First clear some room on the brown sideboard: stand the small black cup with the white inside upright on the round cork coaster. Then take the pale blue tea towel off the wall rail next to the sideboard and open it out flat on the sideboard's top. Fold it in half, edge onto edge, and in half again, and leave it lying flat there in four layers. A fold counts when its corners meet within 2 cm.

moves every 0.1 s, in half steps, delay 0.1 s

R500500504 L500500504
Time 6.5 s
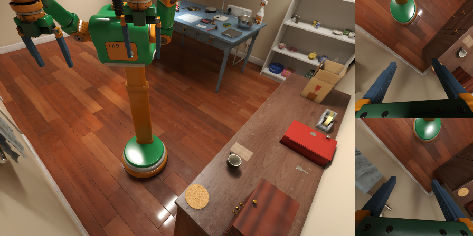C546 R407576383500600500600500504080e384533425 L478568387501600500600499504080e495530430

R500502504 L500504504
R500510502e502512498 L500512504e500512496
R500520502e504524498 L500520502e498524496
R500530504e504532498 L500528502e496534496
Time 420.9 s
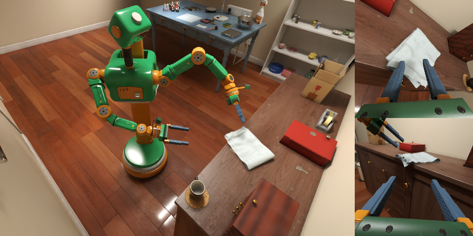C546 R525676391599510496496500400080e418659410 L597664406535557426455441433040e532602461

L513514501513522477500
L513516501513522477497
L513518501513522477500
L513518501514520474500
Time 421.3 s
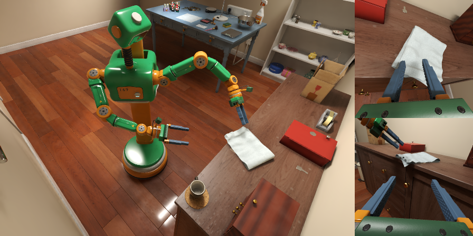C546 R525676391599510496496500400080e418659410 L600668406533559426434458437037e536607460

L512516499512520475500
L512516499513522477500
L513518501513520477500
L511516502512518478500
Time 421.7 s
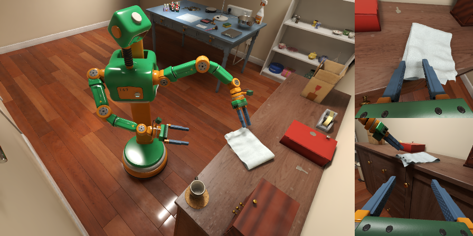C546 R525676391599510496496500400080e418659410 L603672406531561427419478446037e539612459

L507510500509514484500
L503506501506508491500
L499502503502504496500
L497500502501502497500
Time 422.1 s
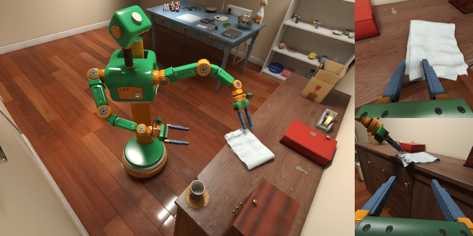C546 R525676391599510496496500400080e418659410 L606675405531562428412489453037e540616458

L497498502
hold
hold
L496502501
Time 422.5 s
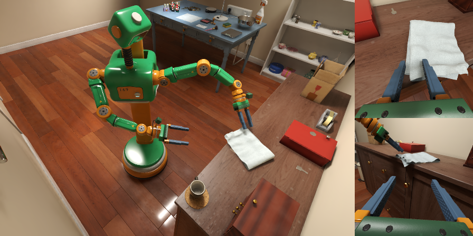C546 R525676391599510496496500400080e418659410 L606675406531562428412490454037e541616458

L497508499
L497512499
L497514499
L497512499
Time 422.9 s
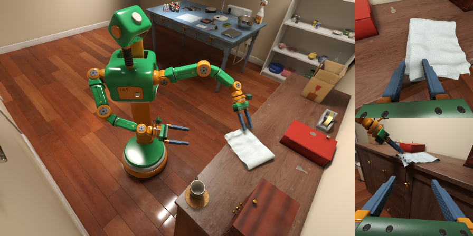C546 R525676391599510496496500400080e418659410 L606677405531562428412490454037e541617458

L497508499
hold
hold
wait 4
L494500502
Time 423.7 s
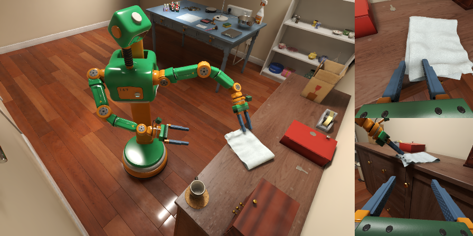C546 R525676391599510496496500400080e418659410 L606679405531562428412490454037e541619458

hold
L497498502
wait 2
L497500502
L497504502
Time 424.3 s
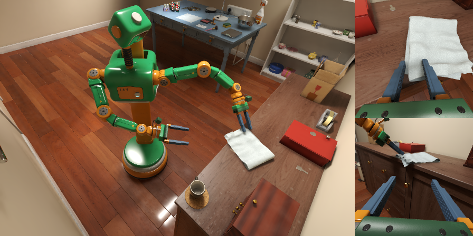C546 R525676391599510496496500400080e418659410 L606679405531562428412490454037e541619458

L497504502
L497504502
L497504502
L497504502
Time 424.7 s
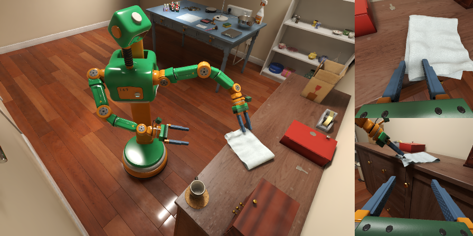C546 R525676391599510496496500400080e418659410 L606680405531562428412490454037e542619458

L497504502500500500497
L497504502
L495504503
L495504503
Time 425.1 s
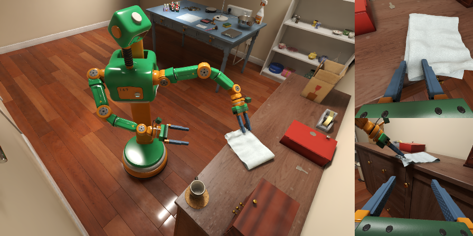C546 R525676391599510496496500400080e418659410 L606681404531562428412490454034e542620458

L497504502
L497498502
L497498502500500500503
hold
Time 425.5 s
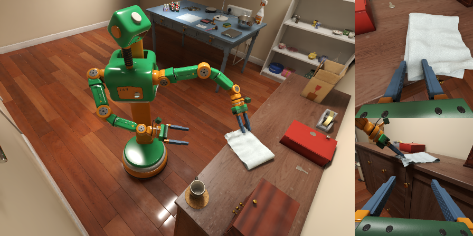C546 R525676391599510496496500400080e418659410 L605681405531562428412490454034e542621458

hold
hold
hold
L499498503500500500494
L501498504500500500490
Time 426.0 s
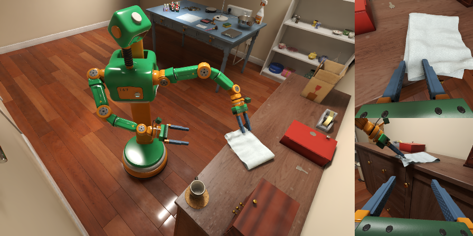C546 R525676391599510496496500400080e418659410 L606681405531562428412490454037e542620458

L501500504
L499500503500500500497
L499498503
L501498504500498500496
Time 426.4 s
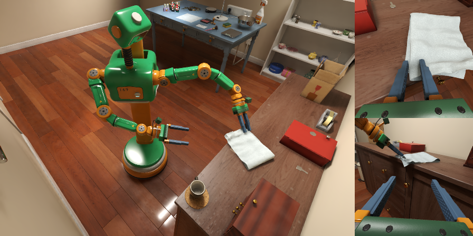C546 R525676391599510496496500400080e418659410 L606681405531562428412490454024e542621458

L501498504
L501498504
L499498503
hold
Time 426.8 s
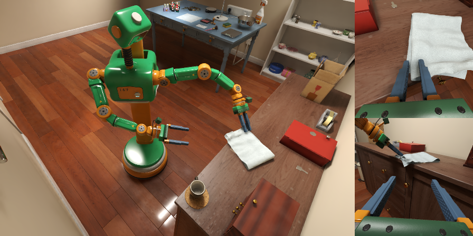C546 R525676391599510496496500400080e418659410 L607681405532562428412490453020e542622458

hold
L497494502499502498500
L497490502499504496503
L496490501501504494500
L494490502502504496506
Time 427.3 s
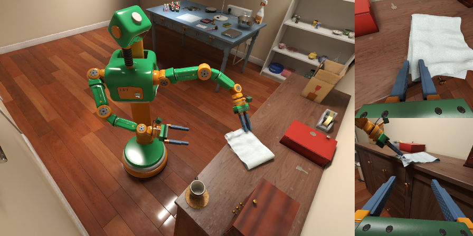C546 R525676391599510496496500400080e418659410 L608680405531561427411491454023e542622458

L491492501
L490496499499502498505
L490498499
L490500499502500499503
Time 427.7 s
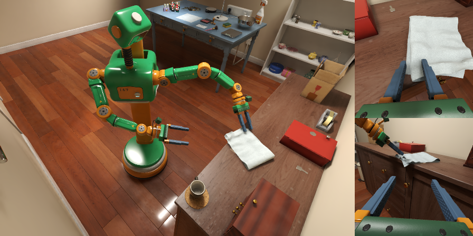C546 R525676391599510496496500400080e418659410 L607679405531561427410494456034e542620458

L490498499502500499500
hold
L494498502
hold
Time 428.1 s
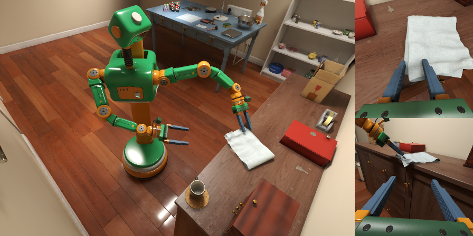C546 R525676391599510496496500400080e418659410 L605679404531561428410494456037e541619458

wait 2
L497502502
hold
L497502502
L497504502
